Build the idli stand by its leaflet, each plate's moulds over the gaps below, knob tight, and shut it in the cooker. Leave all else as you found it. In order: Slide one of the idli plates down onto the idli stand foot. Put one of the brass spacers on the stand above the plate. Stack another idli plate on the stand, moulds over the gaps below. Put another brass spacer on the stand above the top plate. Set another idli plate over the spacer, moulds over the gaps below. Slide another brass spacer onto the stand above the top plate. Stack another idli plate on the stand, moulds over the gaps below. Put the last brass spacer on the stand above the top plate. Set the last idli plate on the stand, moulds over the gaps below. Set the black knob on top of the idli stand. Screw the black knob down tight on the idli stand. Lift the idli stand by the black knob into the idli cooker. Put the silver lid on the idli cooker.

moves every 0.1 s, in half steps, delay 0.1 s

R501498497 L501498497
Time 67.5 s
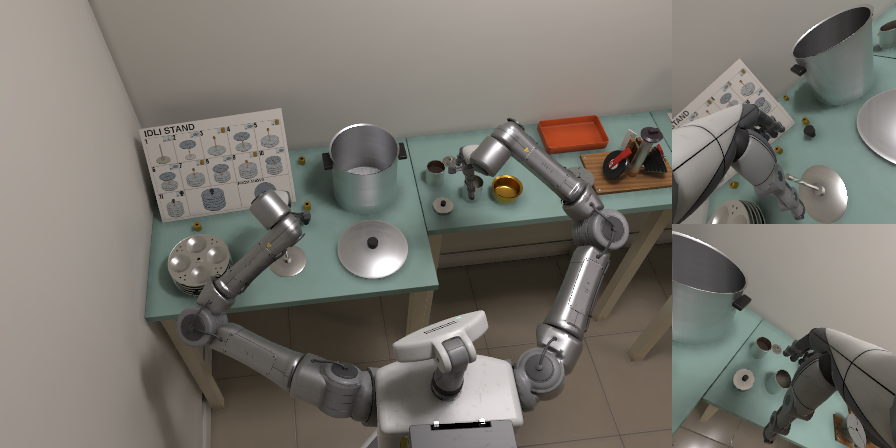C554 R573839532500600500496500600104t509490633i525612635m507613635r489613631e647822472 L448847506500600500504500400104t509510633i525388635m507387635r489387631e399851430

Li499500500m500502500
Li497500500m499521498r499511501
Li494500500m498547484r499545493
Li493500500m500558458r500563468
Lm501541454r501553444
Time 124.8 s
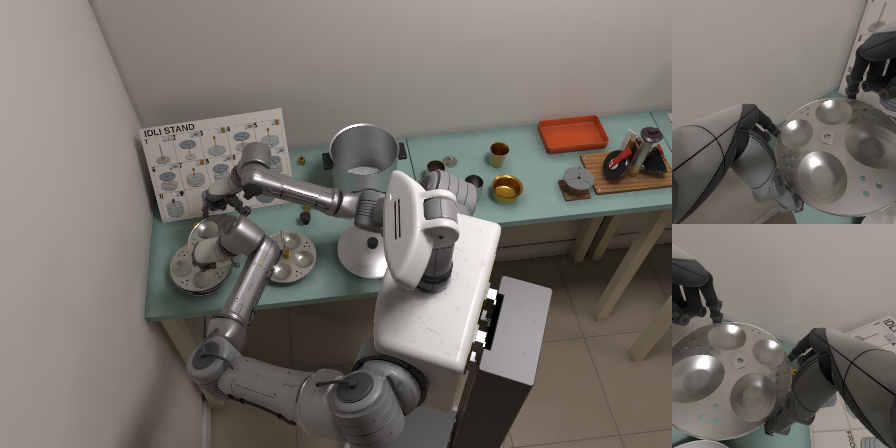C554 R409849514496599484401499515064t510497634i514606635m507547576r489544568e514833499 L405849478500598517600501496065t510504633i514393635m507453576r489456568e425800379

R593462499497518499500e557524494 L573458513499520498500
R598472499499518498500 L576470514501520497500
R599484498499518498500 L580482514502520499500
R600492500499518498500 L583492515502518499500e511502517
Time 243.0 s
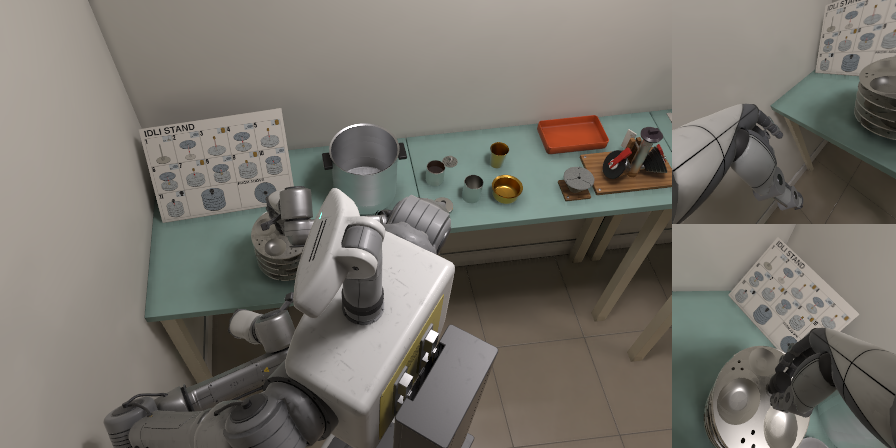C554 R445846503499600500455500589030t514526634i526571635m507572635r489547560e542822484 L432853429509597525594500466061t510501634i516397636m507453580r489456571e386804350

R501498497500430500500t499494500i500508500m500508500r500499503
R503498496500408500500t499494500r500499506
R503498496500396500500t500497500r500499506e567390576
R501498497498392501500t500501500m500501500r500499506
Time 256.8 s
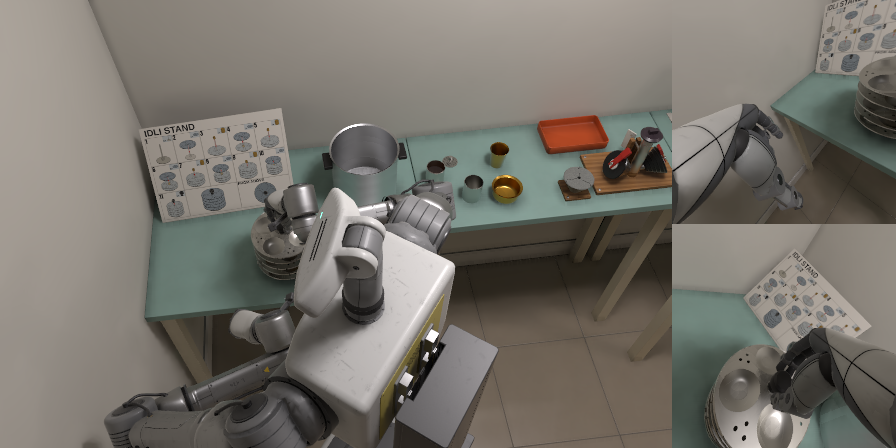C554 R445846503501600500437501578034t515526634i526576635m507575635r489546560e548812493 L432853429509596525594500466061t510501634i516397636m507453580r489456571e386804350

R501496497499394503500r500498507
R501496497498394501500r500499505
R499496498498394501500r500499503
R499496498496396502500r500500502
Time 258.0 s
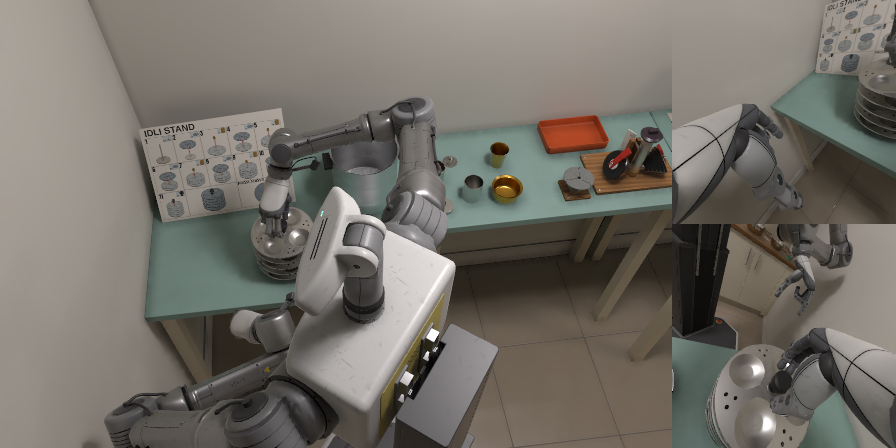C554 R446846503499600500482500402041t514522634i526580635m507580635r489543571e528772519 L432853429509597525594500466061t510501634i516397636m507453580r489456571e386804350

R500496496501424497500t501504500i500495500m499495500
R501496497501450497500m500495500
R503498496501476497500t501503500i500495500m500495500
Rt500503500i500495500m500495500
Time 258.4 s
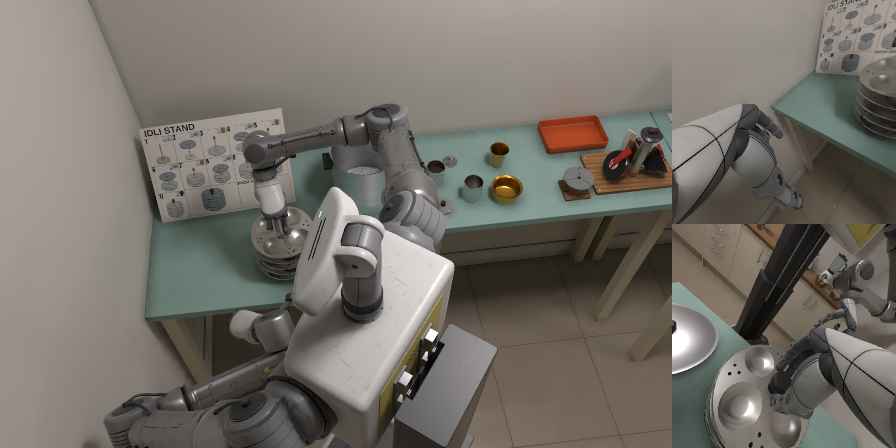C554 R445846503499600500528500404033t514526634i526575635m507574635r489543571e518773518 L432853429509597525594500466061t510501634i516397636m507453580r489456571e387804350

Ri500495500m500495500
Rt500499500i500495500m500500499
Ri499495500m500500499
Rt500504500i499499500m500496499
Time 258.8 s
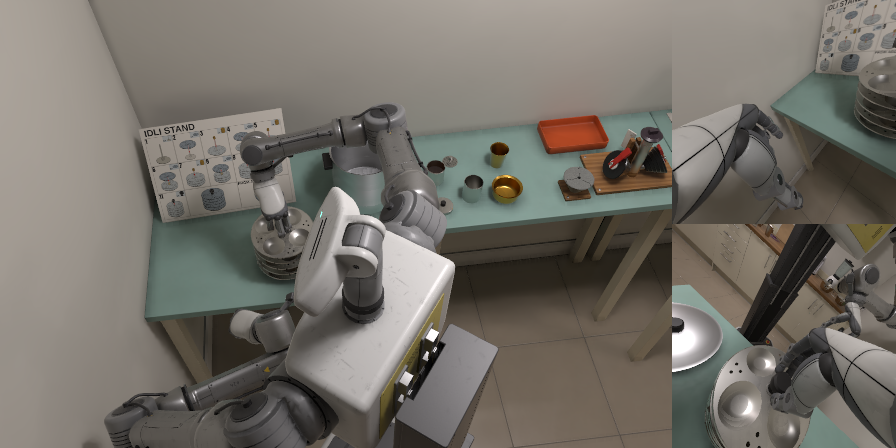C554 R445846503500600500529500404030t514525634i526570636m507572635r489543571e518774518 L432853429509597525594500466061t510501634i516397636m507453580r489456571e387804350

R499498498500510500500t501511498i499496498m500493498r500500497
R499498498500530500500t501513497i499495498m500493498e517494503
R500498496500558500500t501512497i499494498m500493498r500500497
R500498496500584500500t501512498i499493499m500492498r500500497
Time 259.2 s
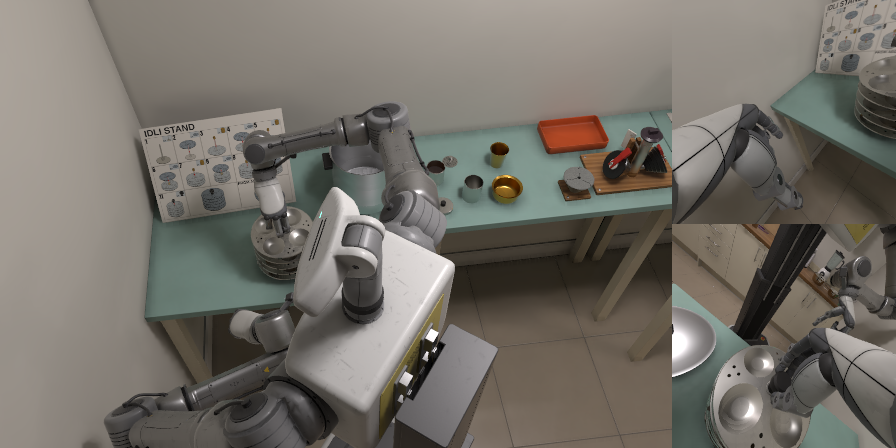C554 R445846503500600500509500400027t515527634i526570635m507571635r489543568e522772519 L432853429509597525594500466061t510501634i516397636m507453580r489456571e386804350

R499498498500602500500t501514497i499492498m499491497r500500497
R499498498501608502500t501516497m499491497r500500497
R499498498501606502500t501517495i498491497m499490496r500501497e588472497
R500500500501604502500t501517496r500501497
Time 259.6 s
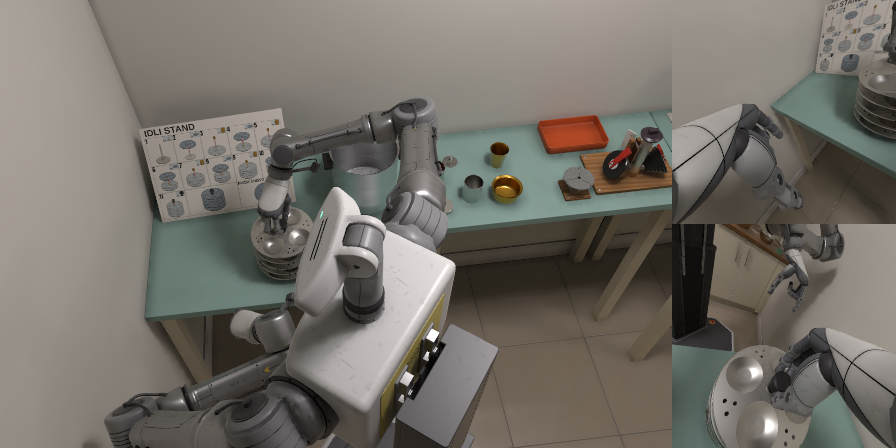C554 R445846503501600501441501420026t515527634i526569635m506570635r489544564e539769519 L433853429509597525594500466061t510501634i516397636m507453580r489456571e386804350

R500500500501602502500t501517496r500501497e570492488
R500498496501598502500t501517496m500491497e574552468
R500498496502598504500t501517496r500501498e570606448
R502500499502604504500t501517496i499492498
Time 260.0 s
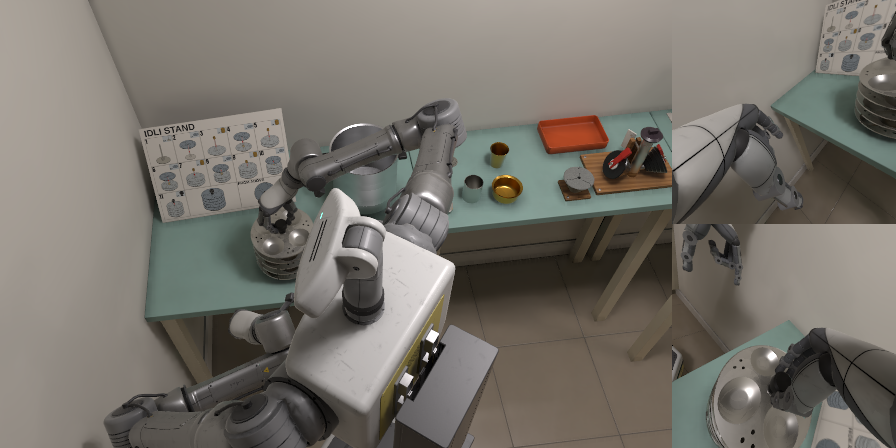C554 R445846503502600500403502476026t515527634i526569635m506570635r489545561e554776513 L432853429509597525594500466061t510501634i516397636m507453580r489456571e386804350

R502498499502608504500t501518495r500502499
R502498499503608501500t501517496
R500500500503608501500t500517495
R500500500504608498500t500516495m500490496
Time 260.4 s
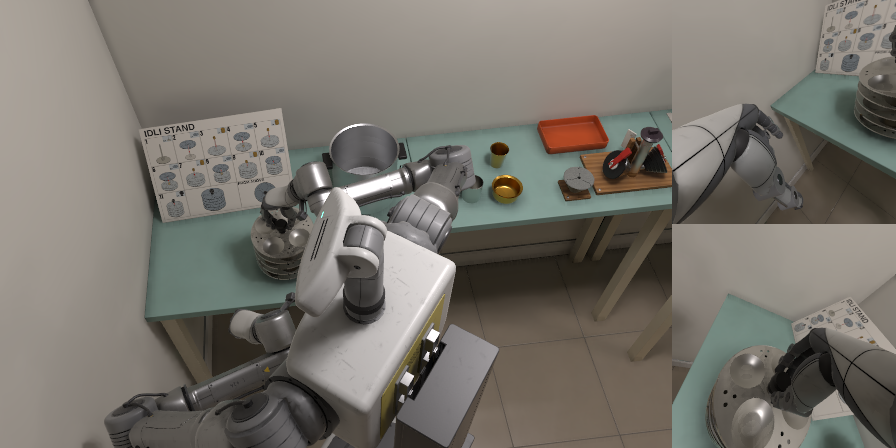C554 R445846503500600499408501540026t515528634i526569635m507570636r489547560e557795503 L432853429509597525594500466061t510501634i516397636m507453580r489456571e386804350

R502498499504602498500t500511498i499495499m500494498
R502498499504584498500t500503500i500499500m500499500
R503498496502560499500t500500501i500501500m500501500
R503498496501532497500t500501500
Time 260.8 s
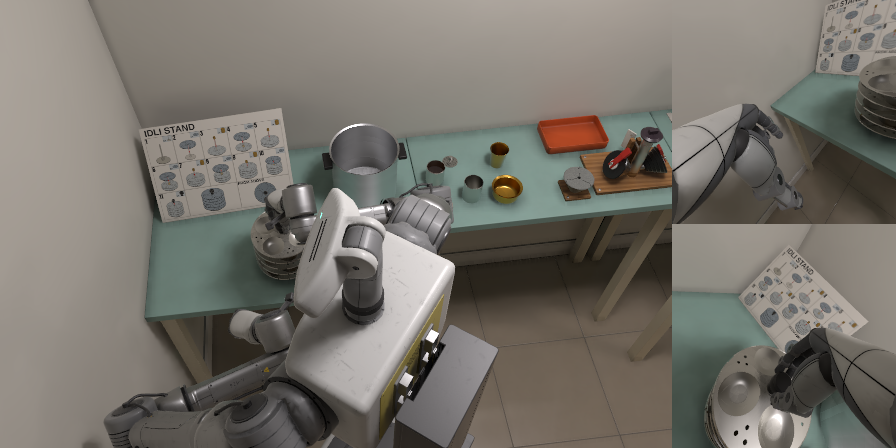C554 R445846504499600499451500587028t514526634i526569636m507570636r489547560e545816490 L432853429509597525594500466061t510501634i516397636m507453580r489456571e386804350

R503498496501504497500t500500499i500502500m500501500
R501498497502476499500t500499499m500501500
R501498497502450499500t499496500i500504500m500504500
R501498497502424499500t499493500i500509500m500509500r500498504
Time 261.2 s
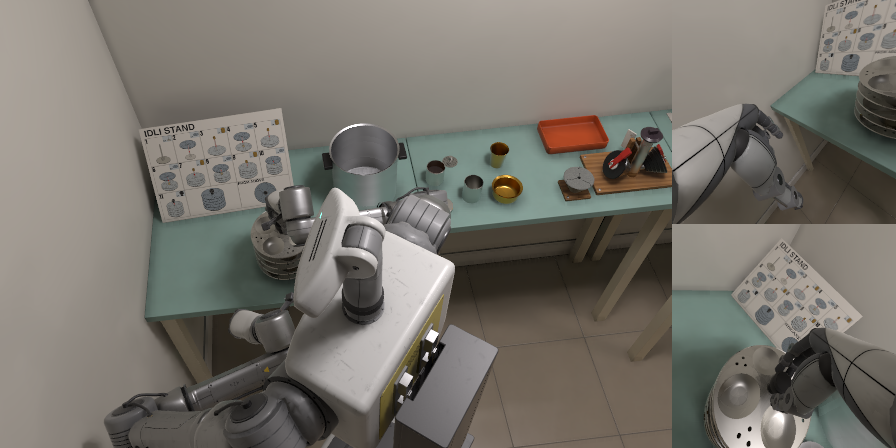C554 R445846503500600500449500586031t514525634i527572636m507573636r489547560e543818489 L432853429509597525594500466061t510501634i516397636m507453580r489456571e386804350

R503498496500404500500t499495500i499508500m500507500r500499506e571404563
R503496496498394501500t500499500r500499506
R503496496498392501500t500502500r500499506
R501496497498392501500
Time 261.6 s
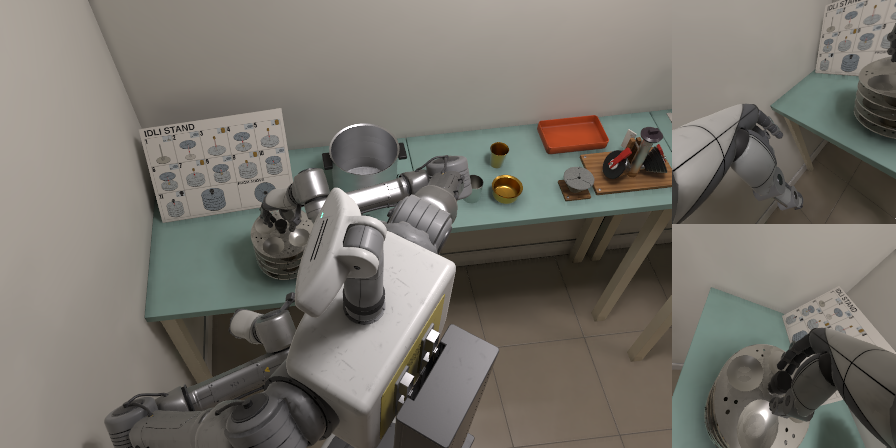C554 R445847503501600501404501527043t514521634i526580636m507580636r489545568e557794504 L433853429509597525594500466061t510501634i516397636m507453580r489456571e386804350

R501496497498392501500r500499504
R500494500496396502500r500499502e458380561
R501494502496398502500
R502494499498396501500
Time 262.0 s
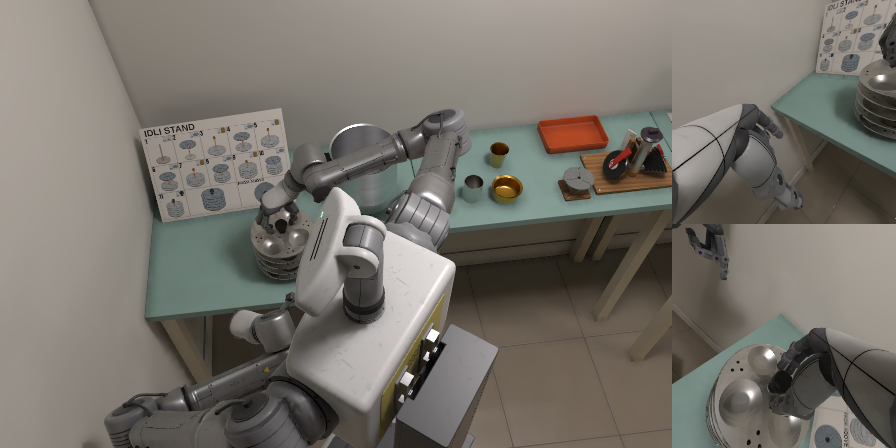C554 R445847503501600501410501455042t514522634i526580636m507580636r489543571e550771516 L432853429509597525594500466061t510501634i516397636m507453580r489456571e386803350

R500492496498392501500
R499492494497392499500
R499492494497392499500
R500494496497390499500
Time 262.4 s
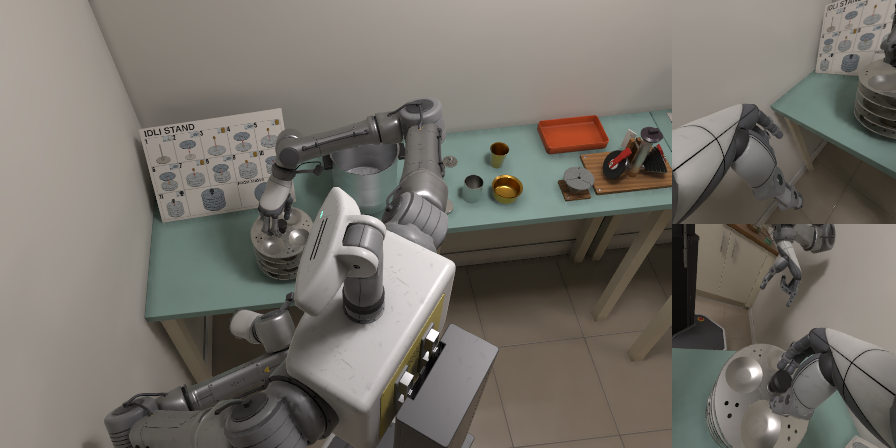C554 R445846503499600501464501407042t514522634i526580636m507580636r489543571e535772518 L432853429509597525594500466061t510501634i516397636m507453580r489456571e386804350

R500494496499396498500t500502500i500497500m500497500
R500496496499414498500t501505500i500494500m500494500
R500496496501438497500i500494500m500494500
R500496496501466497500t501504500i500494500m500494500
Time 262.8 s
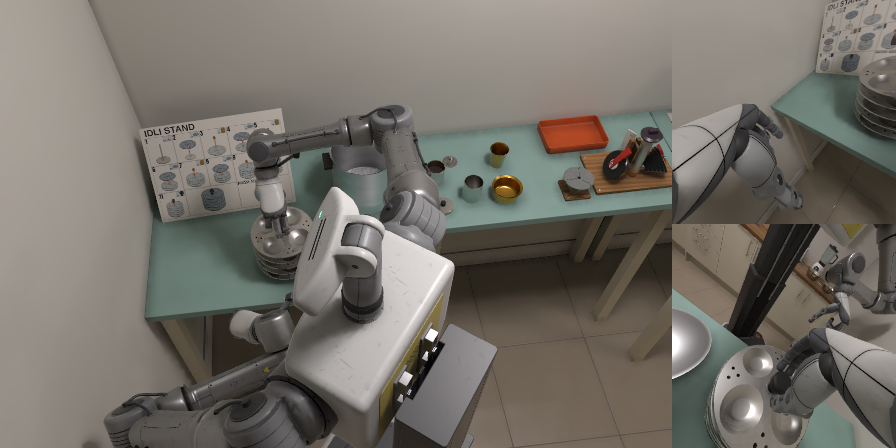C554 R445846503499600500524500403033t514526634i526575636m507575636r489543571e519775518 L432853429509597525594500466061t510501634i516397636m507453580r489456571e386804350

Rt501504500i500494500m500494500
R501498497t501504500i500494500m500494500
Rt500501500i500498499m500498499
Rt501507498i499496498m500496497r500500499
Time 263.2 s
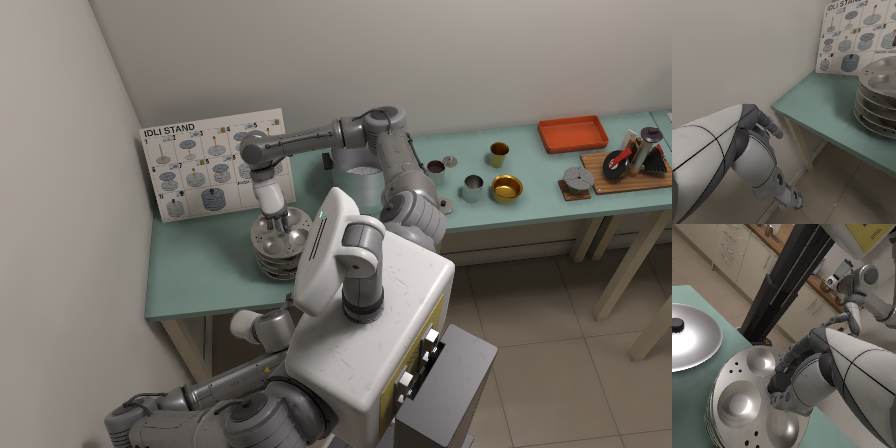C554 R445846503500600500529500404028t515527635i526571636m507571636r489543571e518775518 L433853429509597525594500466061t510501634i516397636m507453580r489456571e387804350

Rt501514497i499493498m500493497r500500497
Rt502522494i498488497m499489496
R501504497t504535487i497481494m499483493r500500497
R501510497t505541481i497478491m499479490r500500497
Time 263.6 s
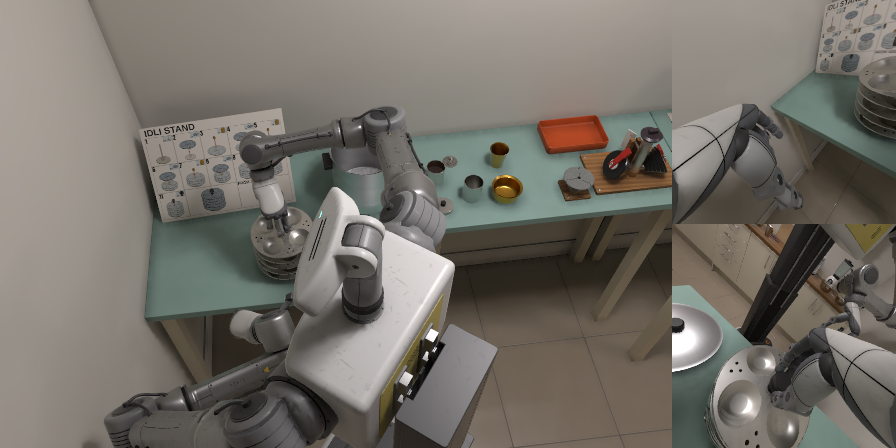C554 R445846503500600500529500404025t515529634i526570636m507570635r489543568e517775518 L432853429509597525594500466061t510501634i516397636m507453580r489456571e386804350

R501514497t505542481i497476491m499478490r500500497
R501518497500504500500t505542481r500500497
R501518497500522500500t505542481r500501497
R501518497500546500500t505542481i495478492r500501497
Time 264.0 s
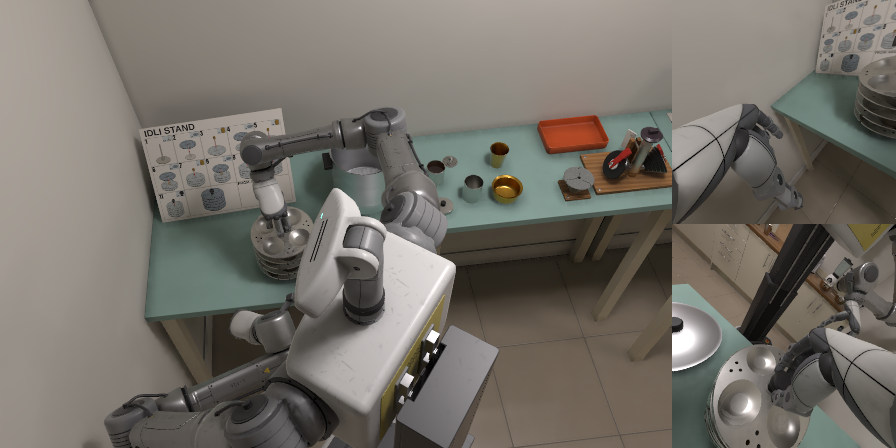C554 R445846503500600500527500404024t515530634i527569635m507570635r489544565e517775518 L433853428509596525594500466061t510501634i516397636m507453580r489456571e386804350

R502518499500576500500t505542481r500501497
R502518499498596501500t505542481e580496501
R502518499498606501500t505542481r500501498
R502518499500610500500t505542481
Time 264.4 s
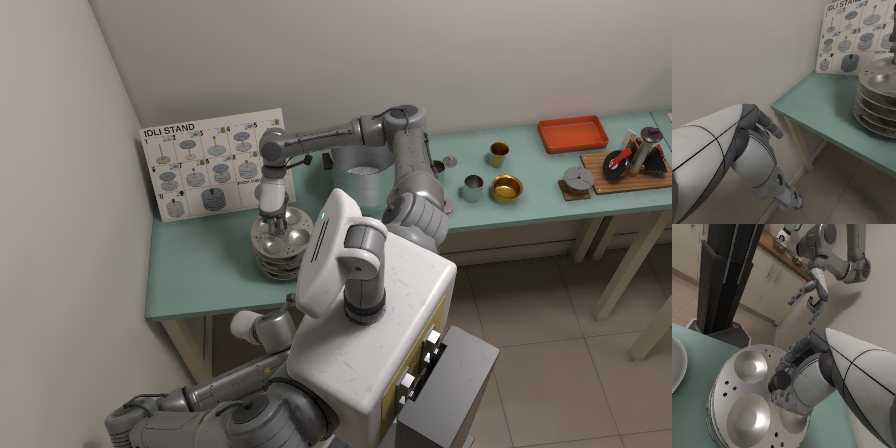C554 R445846503500600501464501407024t515530634i525570635m506570635r489545561e534773518 L433853428509596525594500466061t510501634i516397636m507453580r489456571e386803350

R500520500500610500500t505542481r499502499
R500520500500608500500t505542481e581506483
R502520499499606503500t505542481e578542468
R502518499499604503500t505542481e568582453
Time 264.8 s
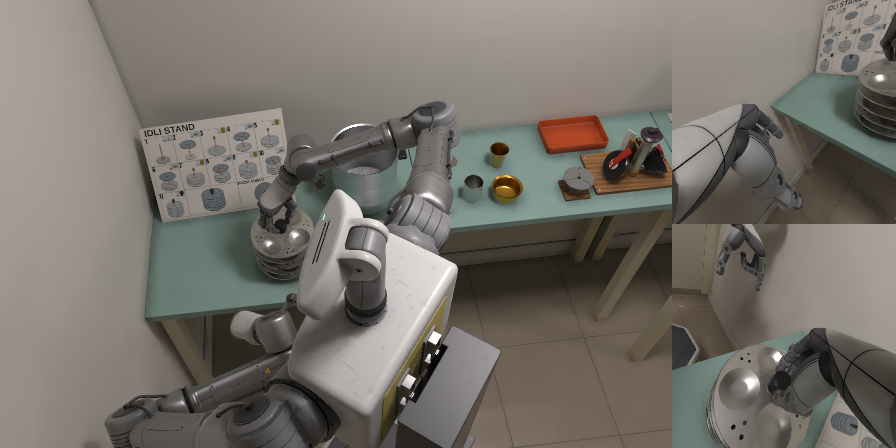C554 R445846503501600501410501457024t515530634i525570635m506570635r489547560e550773515 L433853428509596525594500466061t510501634i516397636m507453580r489456571e386804350

R502520499499604503500t505542481e554614438
R500518500501608502500t505542481e532636424
R502518499503610501500t505543481
R503518501502612499500t505543481
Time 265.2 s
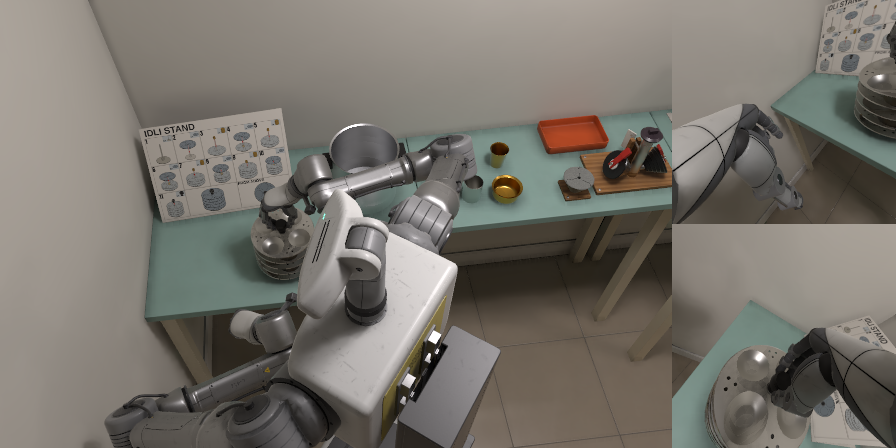C554 R445846503500600500404500528024t515529634i525570635m506569635r488547560e557796503 L433853428509596525594500466061t510501634i516397636m507453580r489456571e386803350

R503518501500612500500t505543481
R503518501500608500500t505543481
R503518501502590499500t505543481e429578446
R503516501501566497500t505543481e441544471
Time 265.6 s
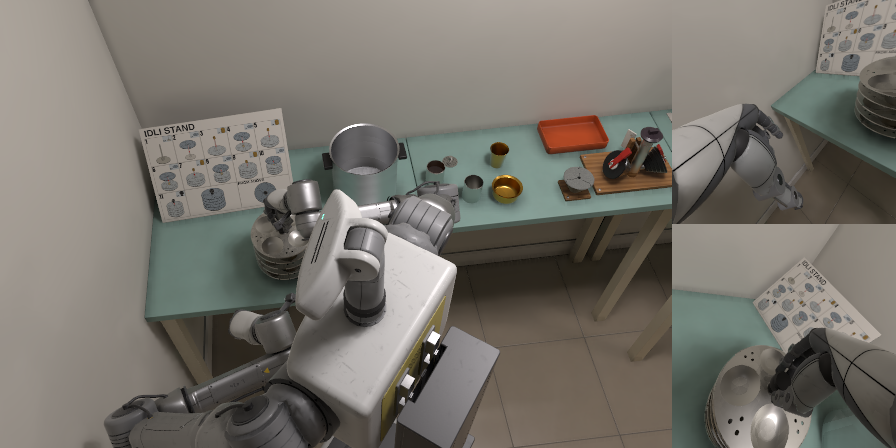C554 R445846503499600500446500584024t515529634i525570635m506569635r488547560e545817489 L432853428509596525594500466061t510501634i516397636m507453580r489456571e386803350

R503510501501536497500t505543481e465520488
R504502500t504534487i498483494m500484493
R504498500t501512497i499494498m500494498
R504496500t500499500i499500500m499500500
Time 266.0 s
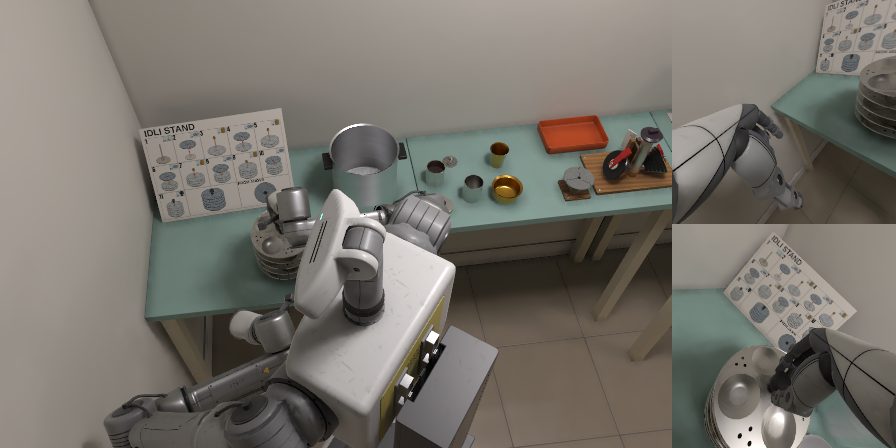C554 R445846503500600500459500591024t515529634i526570635m507570635r488547560e541819488 L432853428509596525594500466061t510501634i516397636m507453580r489456571e386804350

Ri499501500m499500500
R503496496500498500500m500501500
R503496496500480500500t500500499i500501500
R503498496501458502500t500498499i500502499m500502499
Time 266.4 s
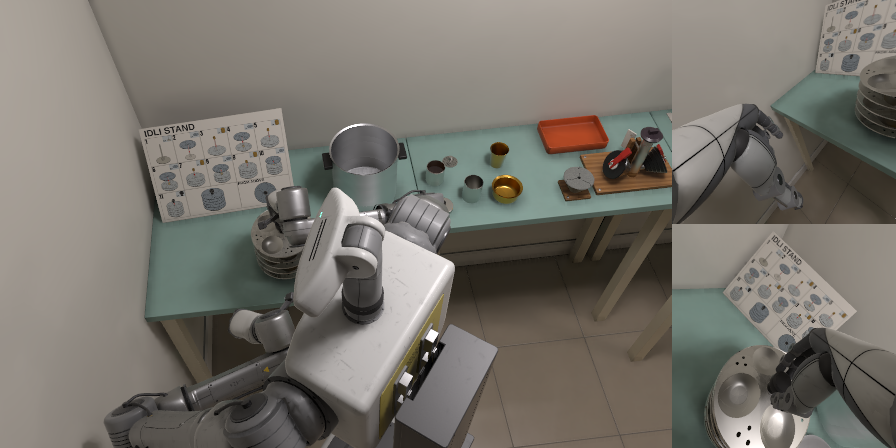C554 R445846504501600500455501589029t515527634i525572636m506572635r488547560e542818488 L432853429509597525594500466061t510501634i516397636m507453580r489456571e386804350

R501498497501428502500t499494500i500506500m500507500r500499503
R501498497500406500500t499494501i500508500m501510500r501497507e572410560
R501498497500394500500t499497500i500505500m501507500r501497507
R500498496498392501500m501502500r500498507
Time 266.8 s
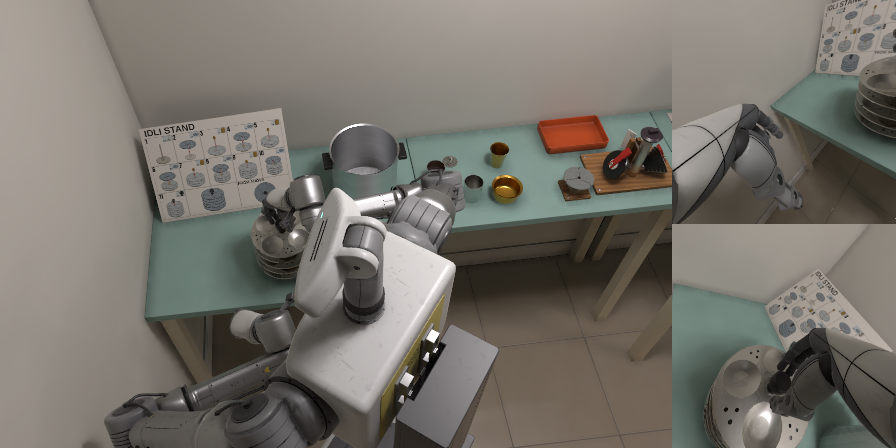C554 R445846504501600501418501557042t514521634i525579635m506580635r489544565e552808495 L433853429509597525594500466061t510501634i516397636m507453580r489456571e386804350

R500496496496392502500t500501500m500499500
R500494496496392502500r500500503
R501494497497394504500
R501496502498396501500e444406550
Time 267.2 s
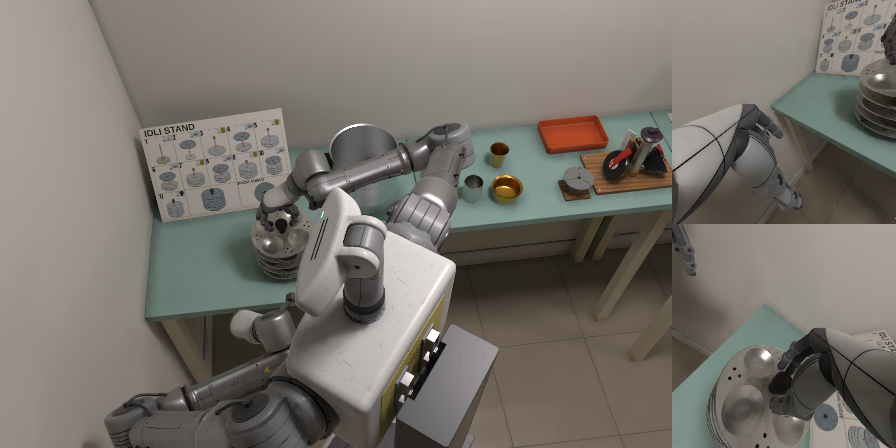C554 R445846503501600501403501475042t514522634i525579635m507580635r489543571e554776513 L432853429509597525594500466061t510501634i516397636m507453580r489456571e386804349

R501496502498398501500
R500494496496394502500
R499492494496392500500
R499494494497390499500
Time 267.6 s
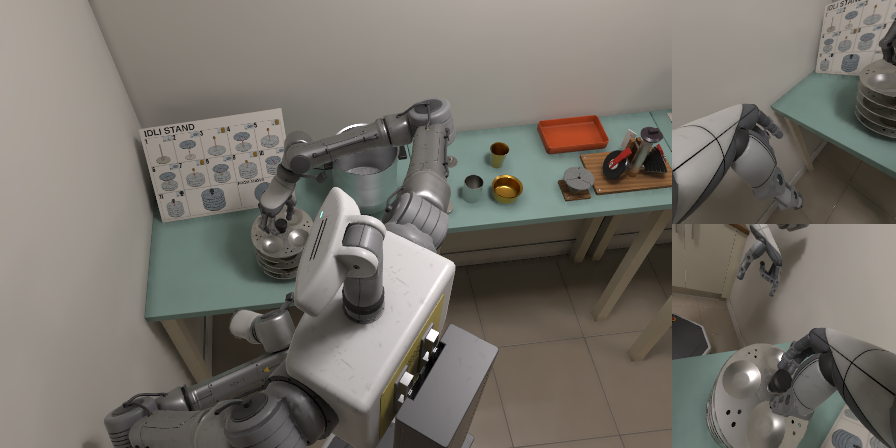C554 R446846504500600501444501417041t514522634i525579635m507580635r489543571e540771518 L432853429509597525594500466061t510501634i516397636m507453580r489456571e386804350

R499496494499390498500
R499496494499394498500t500501500m500499500
R499496494499410498500t501504500i501496500m500496500
R500496496499432498500m500495500
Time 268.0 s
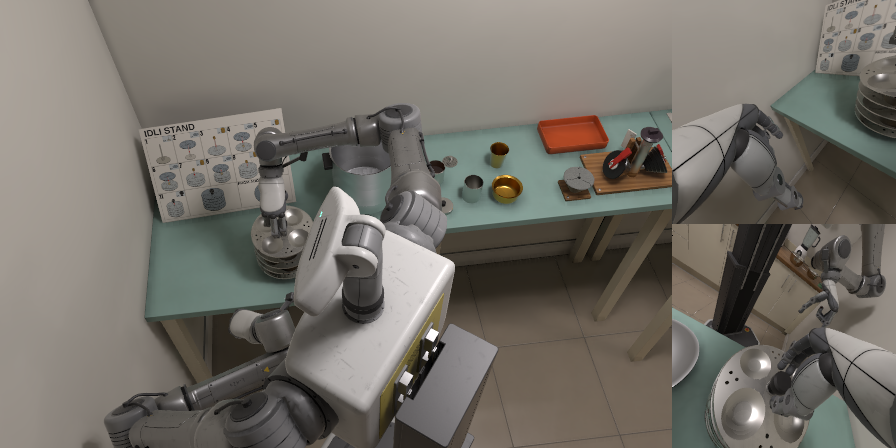C554 R445846504499600500512500401039t514523634i525579635m507578635r489543571e522775518 L432853429509597525594500466061t510501634i516397636m507453580r489456571e386804350

R501498497501460497500t501504500i500496500m500495500
Rt501503500i500496500m500495500
Rt501503500i500496500m500495500
Rt500499500i500496500m500495500
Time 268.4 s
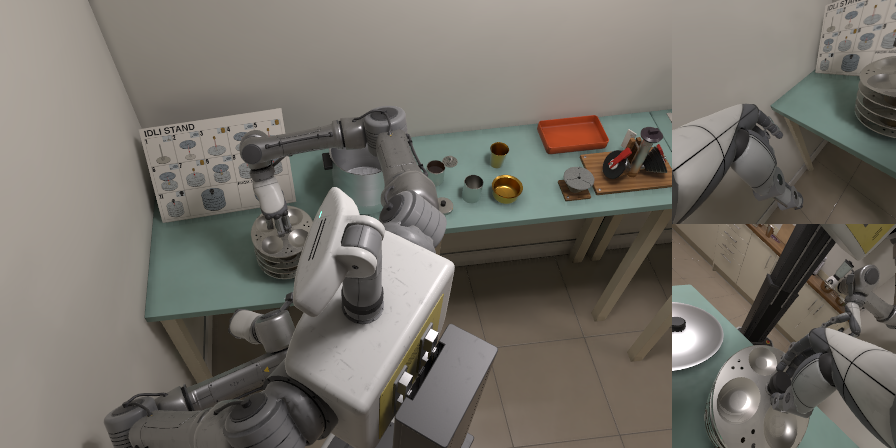C554 R445846504500600500530500404030t515526634i526573635m507572635r489543571e518776518 L432853429509597525594500466061t510501634i516397636m507453580r489456571e387804350

Ri500496500m500501500
Ri500499500m500501500
Rt501516496i499494498m500493497r500500499
R501502497t503529491i498488496m499485494r500500497
R501508497t502527492
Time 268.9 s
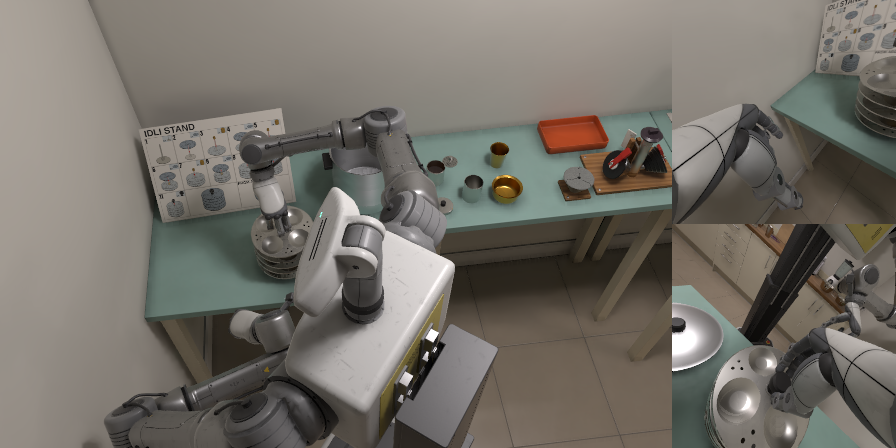C554 R445846504500600500529500404027t515528634i526571635m507571635r489544570e517776518 L432853429509597525594500466061t510501634i516397636m507453580r489456571e386804350

R503512496t503530490i498486495m499485494r500500497
R503516496500502500500t503533488i498484495m500484494r500500497
R501518497500516500500t504538485i497482494m500483493r500500497
R501518497500536500500t505542482i497481494m500481492r500500497
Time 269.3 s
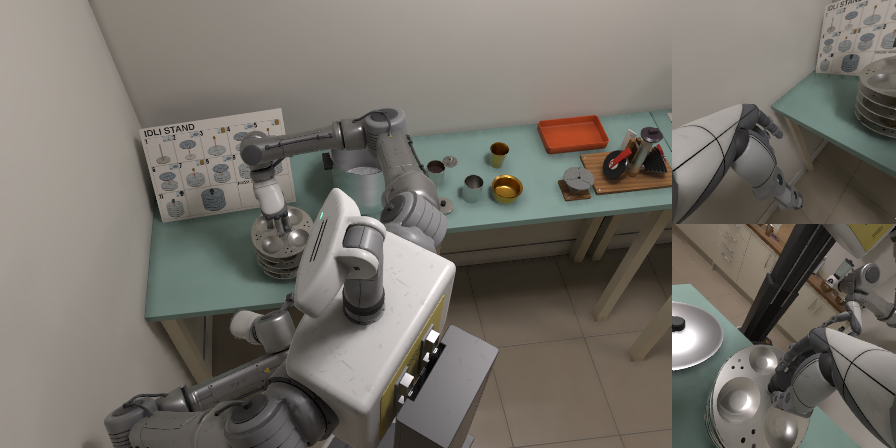C554 R445847504499600500526501403025t515529633i526570634m507570634r489544566e518776518 L433853428509596525594500466061t510501634i516397636m507453580r489456571e386804350

R501516497499562498500t505541482r500501497e546502502
R502516499497582499500t505541482r500501497e565498501
R504518498498594501500t505541481i496481493e580498499
R504518498500596500500t505541482r500501498e585494496
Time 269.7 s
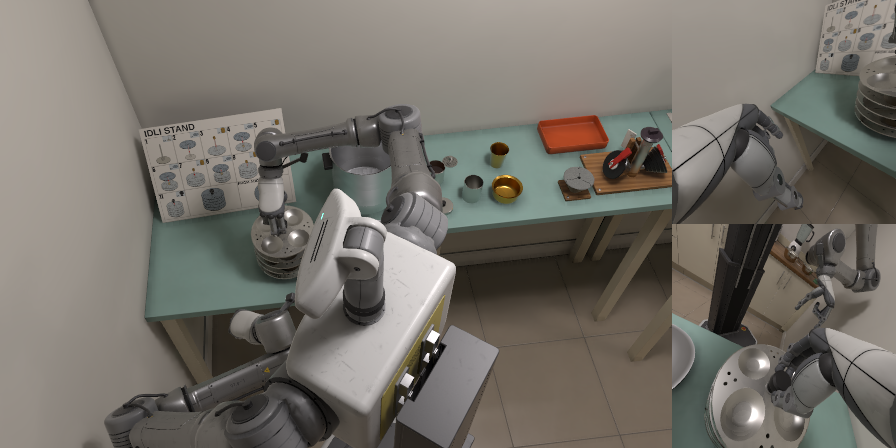C554 R445847504500600500476500403025t515529633i527570635m508570634r489545562e530774518 L433853429509596525594500466061t510501634i516397636m507453580r489456571e386804350

R504518498500596500500t505541482m497480491
R502518499500596500500t505541482r500501499
R503518501500596500500t505541482r500501499
R502518499499594503500t505541482
